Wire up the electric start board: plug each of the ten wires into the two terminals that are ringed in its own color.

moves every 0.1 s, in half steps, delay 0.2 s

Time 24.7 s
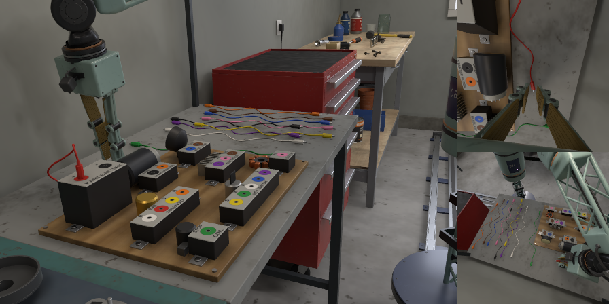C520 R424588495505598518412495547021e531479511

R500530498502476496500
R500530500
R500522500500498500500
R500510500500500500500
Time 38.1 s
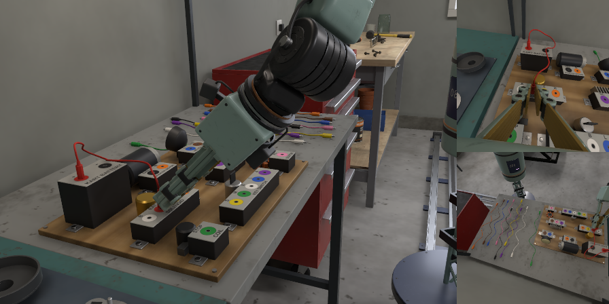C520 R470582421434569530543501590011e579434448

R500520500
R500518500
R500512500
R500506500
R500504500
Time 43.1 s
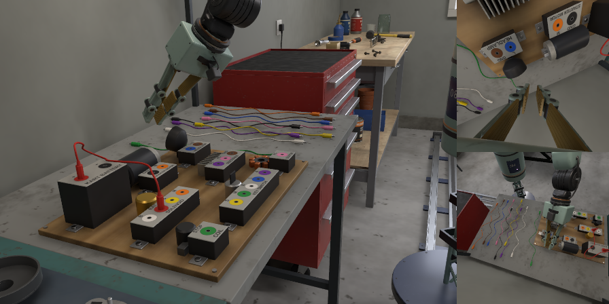C520 R449570513439575526431466437021e558404509

R465528587528464485500
R465532583526466485500
R469534567521470488500
R477532548515478492500
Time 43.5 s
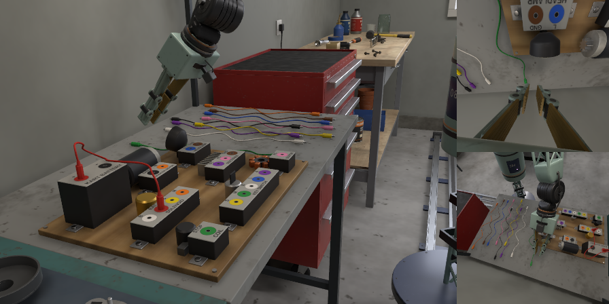C520 R442575530441577526448489415021e552408521

R483524524508488497500
R491520509
R496512502
R498506500
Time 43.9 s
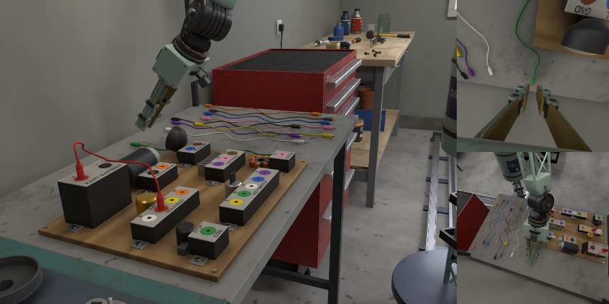C520 R438582539443578525460500408021e547414529

R498502500
hold
hold
hold
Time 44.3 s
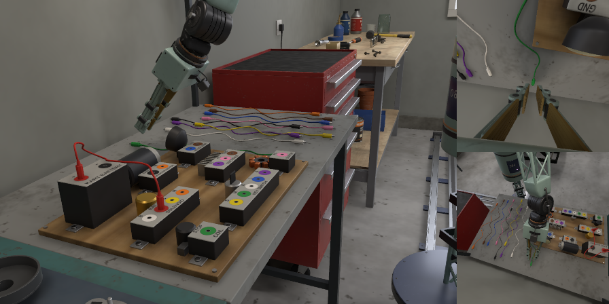C520 R437583539442578525460500408021e546416529

hold
R496506502
R489514505
R479530510
R475540511
R477542510
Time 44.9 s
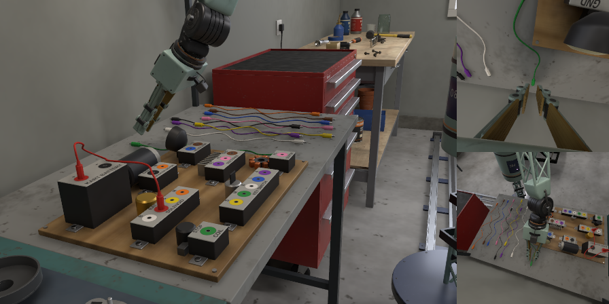C520 R436585540442578525460500408021e545417529

R483534508
R487522505
R492514501500500502500
R498508500
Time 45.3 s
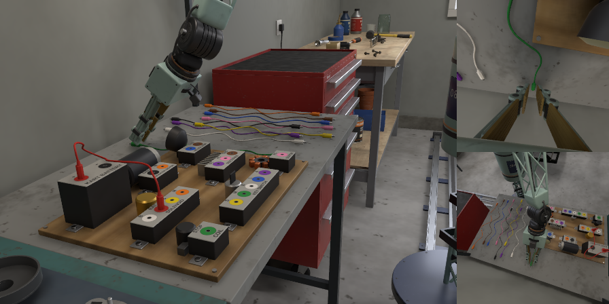C520 R431593542442578525460500408021e541425531

R500506500
hold
hold
hold
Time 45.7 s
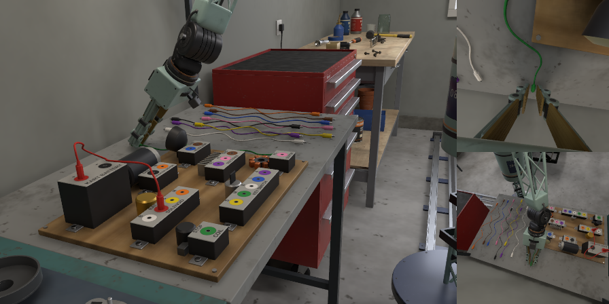C520 R431595542442577525460500408021e540428531

R500498500500500500479
hold
R500500500
hold
hold
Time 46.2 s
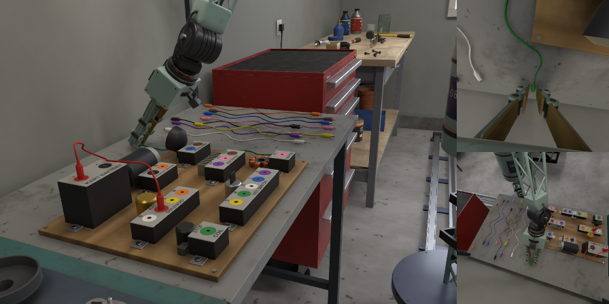C520 R431594542442577525460500408021e540428531

hold
hold
hold
R500490500
R504476498500502500500
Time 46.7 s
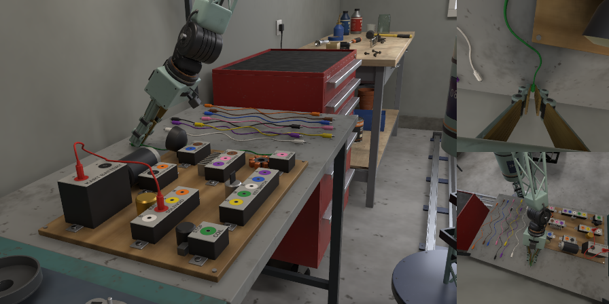C520 R431594542442577525460500408011e540428531

R523458492494510503500
R548450485485520506500
R569452479479530512500
R583462477477536512500
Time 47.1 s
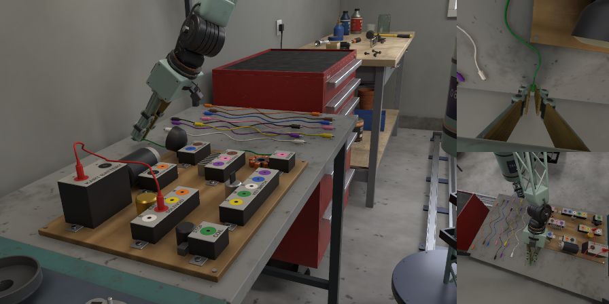C520 R434588541441577525456496410011e542423530

R587470475475538511500
R588470471472540513500
R588470471470542513500
R582472468470542513500
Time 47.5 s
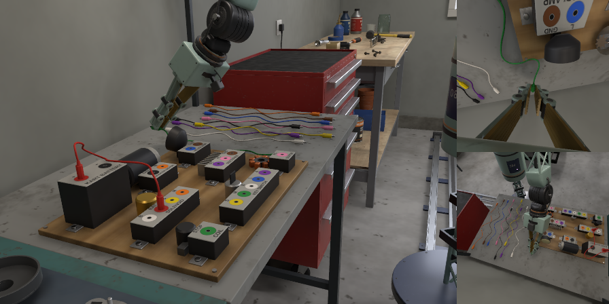C520 R450580536440576525437475426011e549411526

R578476466470540513500
R574480464472540513500
R571484459470540513500
R567488455470540513500
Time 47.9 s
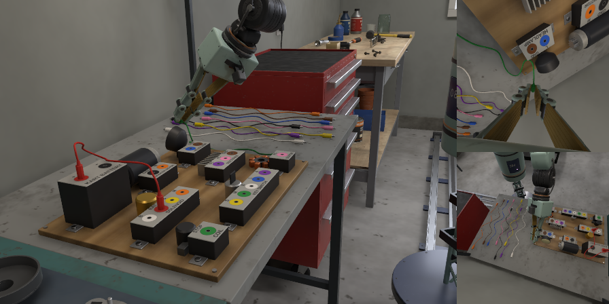C520 R467574529438574526425453454011e557401519

R563494452470540515500
R560496448470540515500
R556496444470540515500
R552494443470540515500
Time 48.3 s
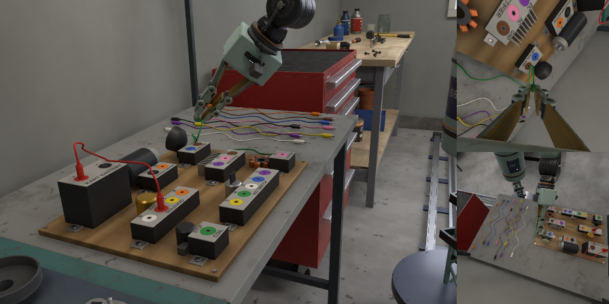C520 R481572519437573527423438489011e564397509

R549494441470538517500
R549496439468536517500
R545496436468536517500
R543496436468536517500
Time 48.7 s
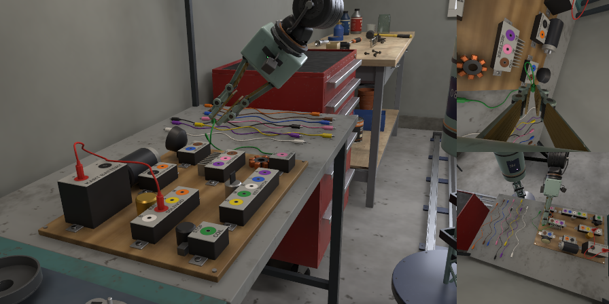C520 R492570507436571528433430524011e570395497

R539494434468538517500
R533494431468536517500
R530494429468536517500
R526496428468536517500
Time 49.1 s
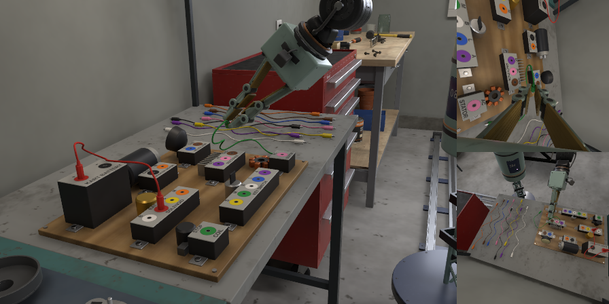C520 R501569493434570529453432556011e577395485

R524494426468536519500
R518494421468534519500
R517496419468532519500
R513496417466532519500
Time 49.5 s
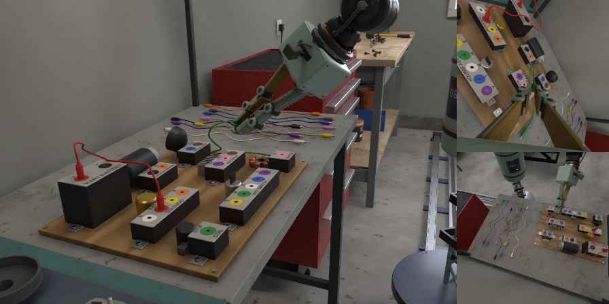C520 R506568478433568531480444580011e585396473

R509496414466532520500
R505496412466532520500
R502502408466532520500
R498504405466530519500
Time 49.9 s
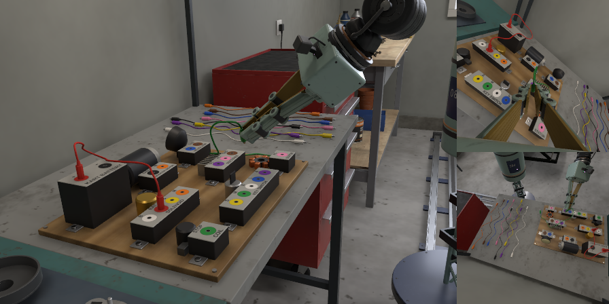C520 R509567461431566531508464593011e592399462

R496510405466528520500
R494516407468526519500
R494532427474520517500
R497540455483512510500
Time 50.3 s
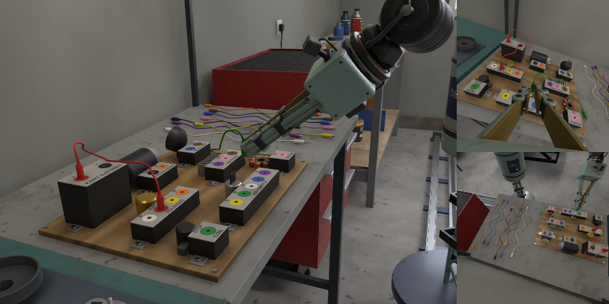C520 R508569441430564532534490593011e597405451

R498538480489504507500
R501528494
R500516502
R500510502
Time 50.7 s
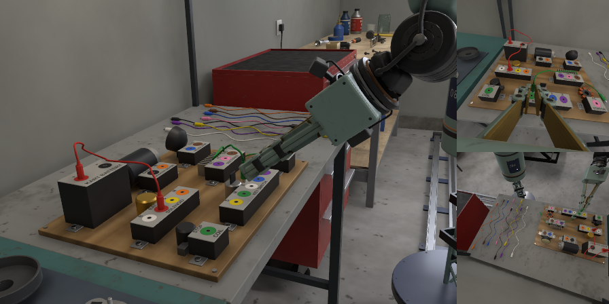C520 R508576432429562533543502590011e598415443

R498504500
hold
hold
hold
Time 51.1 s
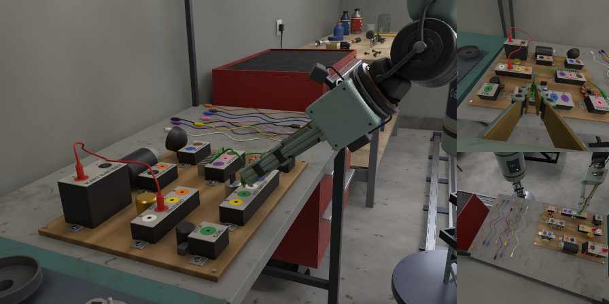C520 R508578432429562532543503590011e597417442

hold
R504506498500500502500
R506514497498500502500
R502514498
R498512502
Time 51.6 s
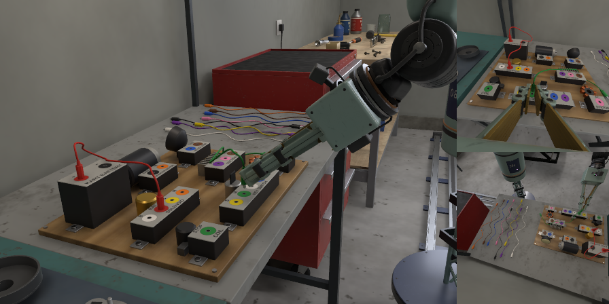C520 R508578432428562532543503590011e597417442

R496508502500500500500
R496506502
R498508500
R500510500
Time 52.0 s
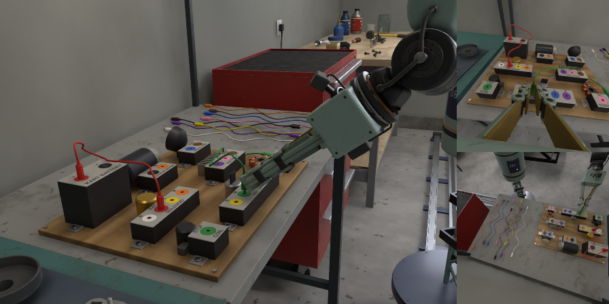C520 R508581432428562531543504590011e597419441

R500514500
R500516500
R498518500
R498520500
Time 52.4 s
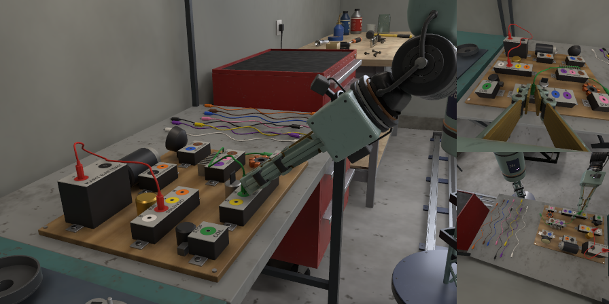C520 R508582432428561532543504590011e596421441

R498520500
R500520500
hold
hold
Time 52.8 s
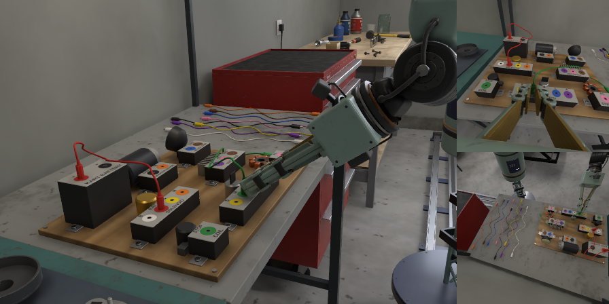C520 R508583432427560532543504590011e596423439

R500512502
R500506502
R500504502
hold
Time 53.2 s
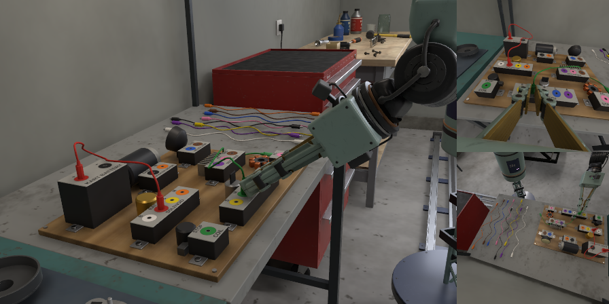C520 R508583432427560532543504590011e596423439

hold
R500502500500500500510
R500500500
hold
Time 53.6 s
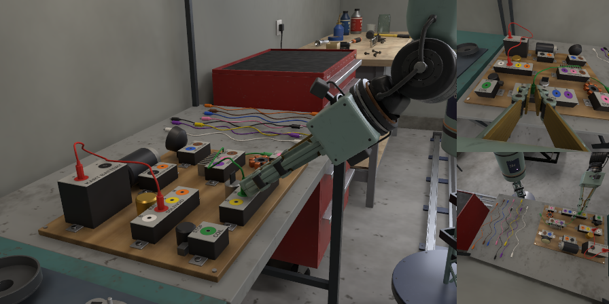C520 R507583432428562531543504590011e596422440

hold
hold
hold
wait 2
R508492497
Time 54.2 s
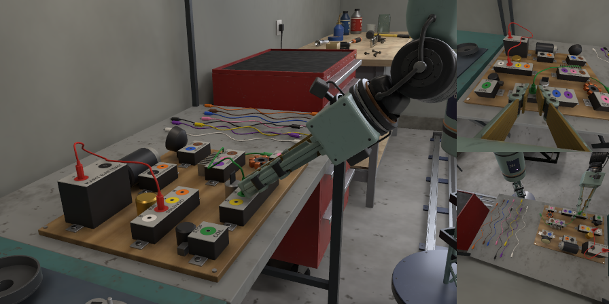C520 R507583432428562531543504590021e596422440

R517482494
R533462489504502496500
R541448490509504493500
R535442508518506484500
R521444532527510475500
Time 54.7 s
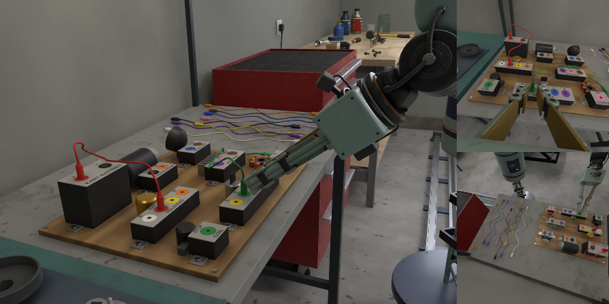C520 R511580431428562532543503590021e599418440

R506460555530512465500
R503476569529512457500
R498488574525510454500
R496494576519508452500
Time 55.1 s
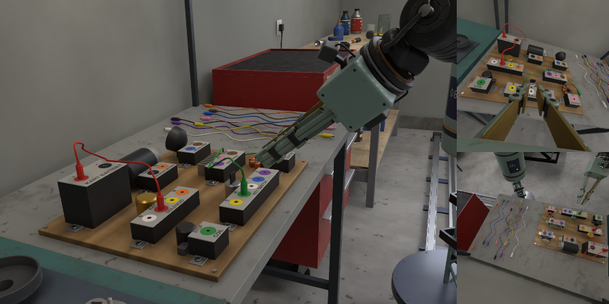C520 R516569437440566545546482587021e602410444

R498498574513506449500
R496498576507504448500
R496498574500502448500
R498498576494500447500
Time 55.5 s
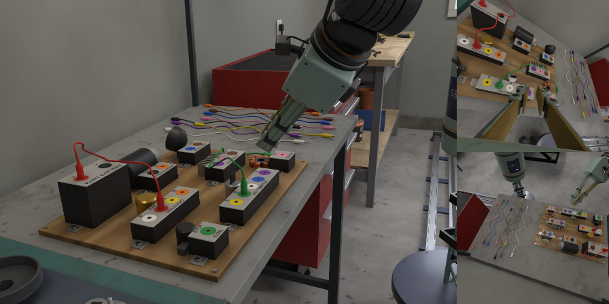C520 R516567452466575557539456581021e592408454

R496498576487496448500
R496498578481494452500
R497496582475494455500
R499498584470492459500
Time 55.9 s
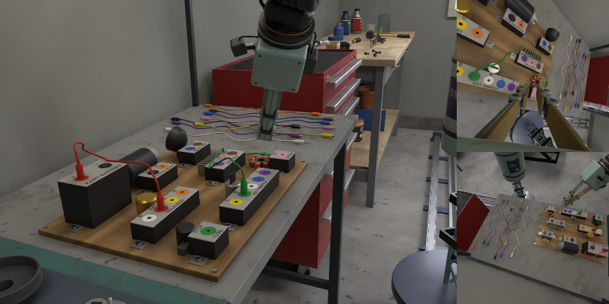C520 R516567467495584554519447583021e580406469

R499504586466490464500
R501504589461488468500
R502506595456488475500
R502512595456488481500
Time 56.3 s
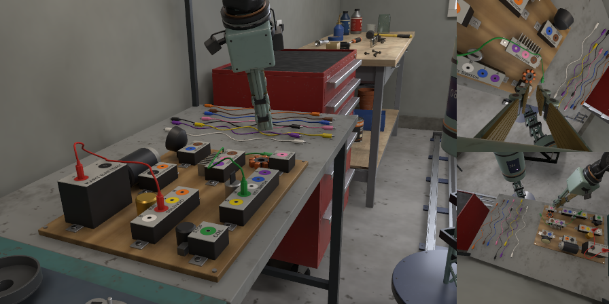C520 R515567484517591537499462593021e569401490

R503518585461488488500
R503522567471490493500
R502522540482494496500
R500520518
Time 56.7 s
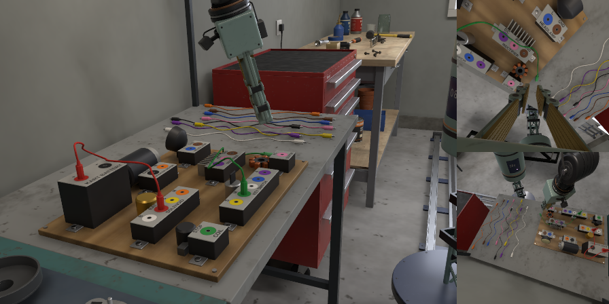C520 R516569503528595512487492599021e562396515

R500514504
R500508500
hold
R500500500
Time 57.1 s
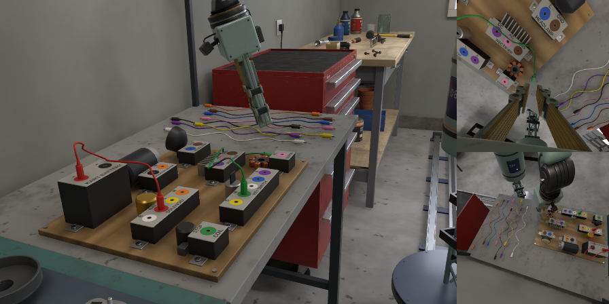C520 R516573508529595504484500599021e559397522

hold
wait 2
R510504501500500498492
R520512504501500494500
R536526506501498486500
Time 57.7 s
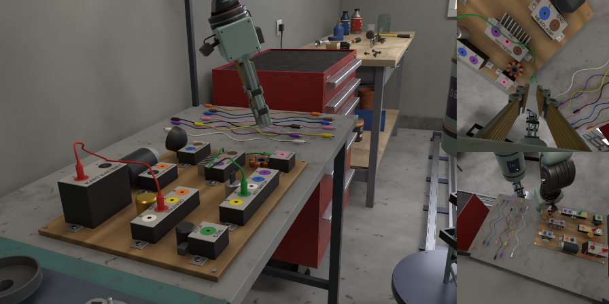C520 R516573509529596505484500599021e559398522

R546540507502498482500
R536560506502498484500
R520572504501498488500
R506570501
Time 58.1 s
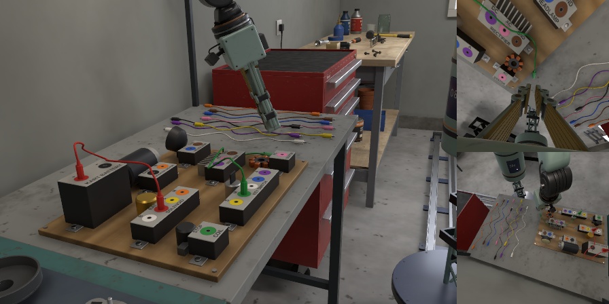C520 R523578510537593506483500599013e556402521

R502554500
R502532500
R500522500
R498512500
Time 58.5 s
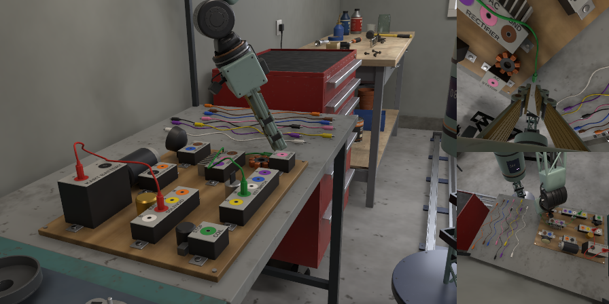C520 R525592510542590507482500598013e549414519

hold
R500502500
R500500500500500500486
R500500500
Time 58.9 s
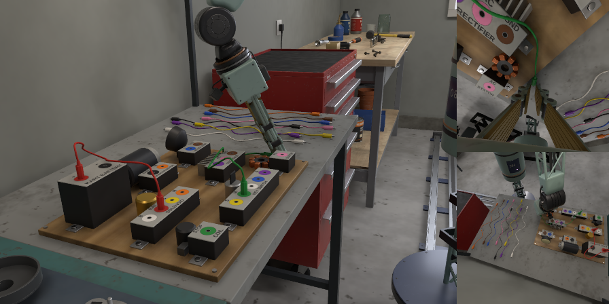C520 R525595510542591507482500598013e548416519

hold
hold
hold
hold
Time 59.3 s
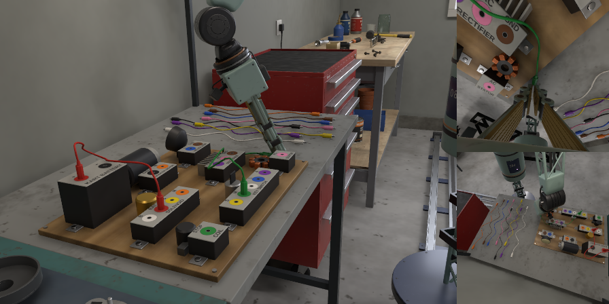C520 R525595510542591507482501598004e548416519

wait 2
R500492500
R500480500
R500462502500494500500
R501452506500486500500
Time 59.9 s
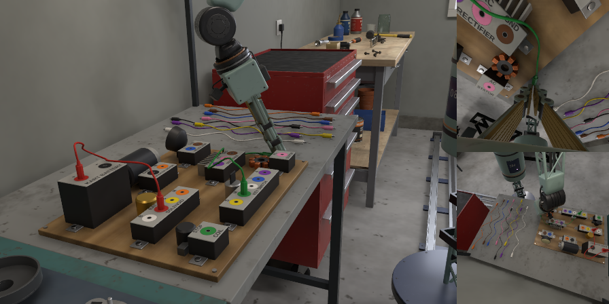C520 R525594510542591507482500598004e548416519

R501456512502472500500
R500470518502458498500
R498482522502452498500
R497492526502450498500
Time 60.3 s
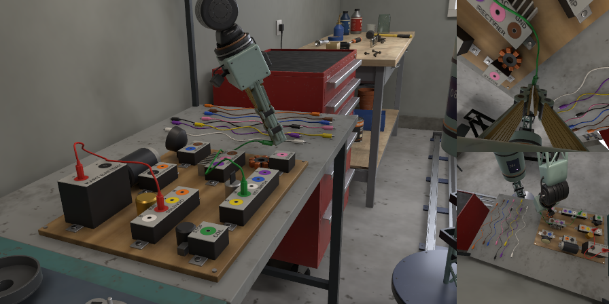C520 R525586511540591511472501596004e552409519

R497498528502450500500
R497504526504450502500
R497506526504452502500
R497508524502452502500
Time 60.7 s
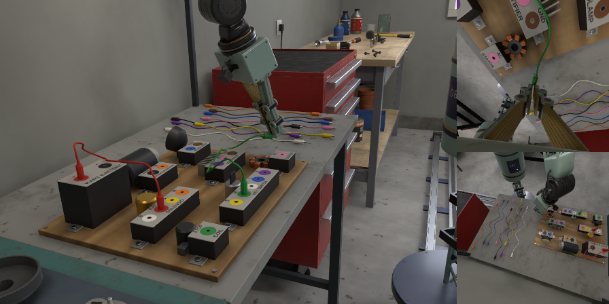C520 R525583517535591524441502581004e555406515

R495512524502450500500
R496516520502450500500
R494520515502452502500
R493524511502454502500
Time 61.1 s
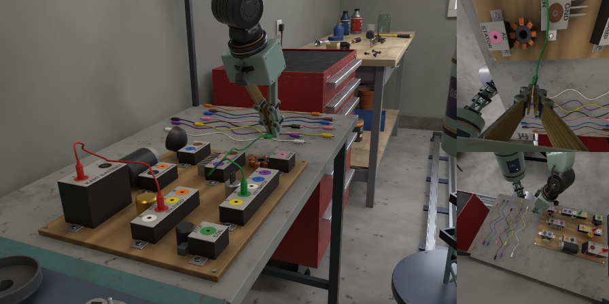C520 R524585522524591534417501556004e557405511

R494530503500464502500
R495534493500478502500
R495528491500490500500
R497518492500496500500
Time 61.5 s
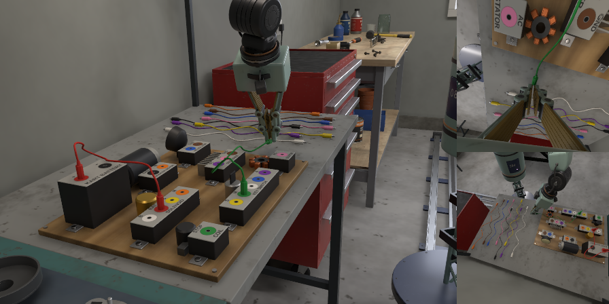C520 R523590524512591540404500527004e558406507

R498510496
R500506498500500502524
hold
hold
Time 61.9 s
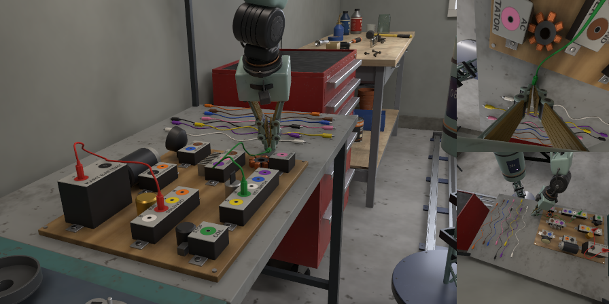C520 R522595523510591541402500522004e557409504

hold
hold
hold
hold
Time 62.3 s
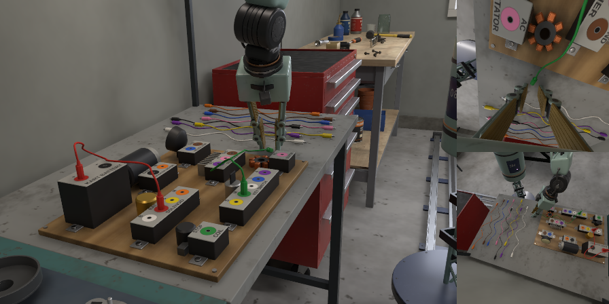C520 R522595523509591541403500522030e557409504

hold
hold
R500490500500500500492
R500480498
R498466484508500497500
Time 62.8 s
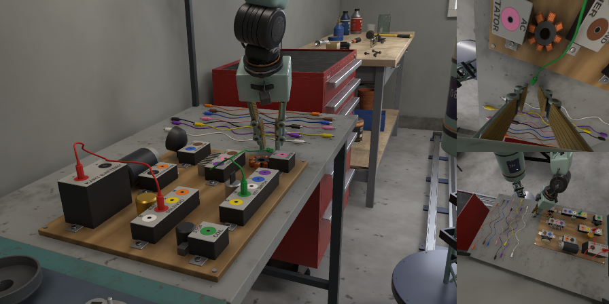C520 R522595523509591541403500522030e557409504

R493462469519500496500
R489468457533500491500
R491478455543500490500
R489488453549500489500
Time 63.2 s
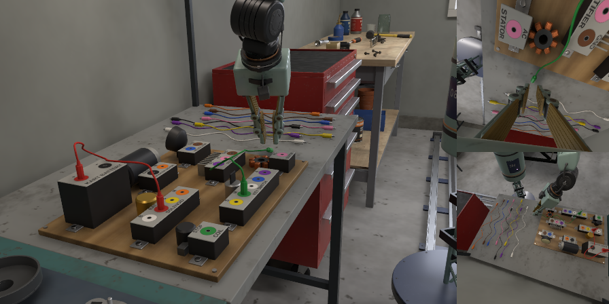C520 R521588519511587548402500522022e559407501

R489488453551500489500
R489490453547498491500
R490494457541498492500
R495496469527498495500
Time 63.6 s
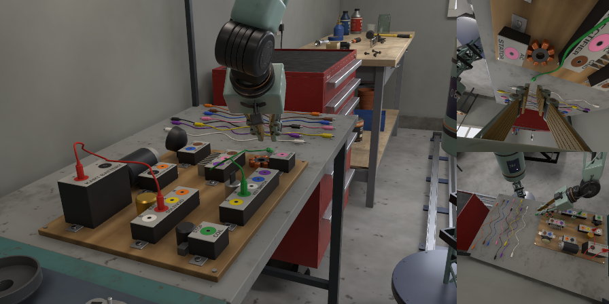C520 R519584509518567572403501523022e558425482

R497502486
R500502496
R502504498
R500504500
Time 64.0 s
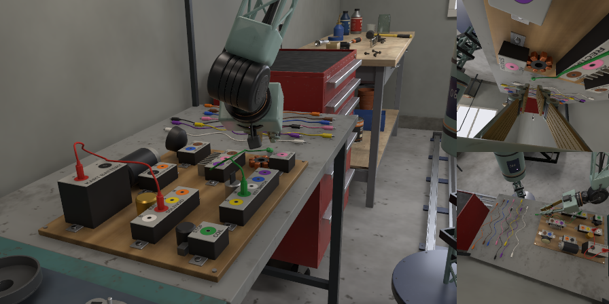C520 R518584504519555581403501523022e558440471

hold
hold
hold
hold
R503504510492506503500
